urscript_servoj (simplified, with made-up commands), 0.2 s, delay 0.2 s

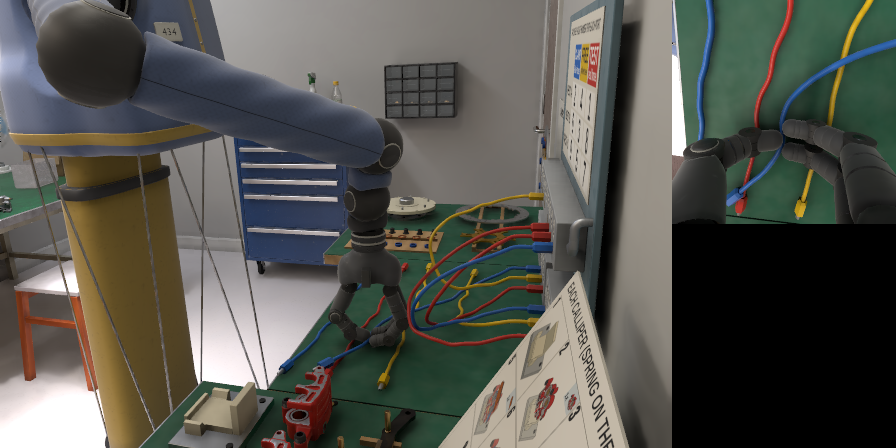R joints 74 41 -102 99 -70 -17 132, 702 -245 8, 1 -3 -100, 97 25 0, 0, tips 0 -13 158, 15 7 160, -15 9 160. Torso joints 850. Base. Camera 1048 -1067 499, -42 86 -29, 90 43 -5
servoj([1.2878, 0.7177, -1.7793, 1.7215, -1.2299, -0.2999, 2.2967])
rq_move(255)
set_thumb([0.000, -0.013, 0.158])
set_index([0.015, 0.007, 0.160])
set_middle([-0.015, 0.009, 0.160])
set_torso([0.850])
set_base([0.000, 0.000, 0.0000])

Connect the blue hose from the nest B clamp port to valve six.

servoj([1.2929, 0.7179, -1.7983, 1.7156, -1.2050, -0.2977, 2.0646])
rq_move(254)
set_thumb([0.000, -0.008, 0.156])
set_index([0.015, 0.003, 0.158])
set_middle([-0.015, 0.005, 0.157])
set_base([0.000, 0.000, 0.0002])
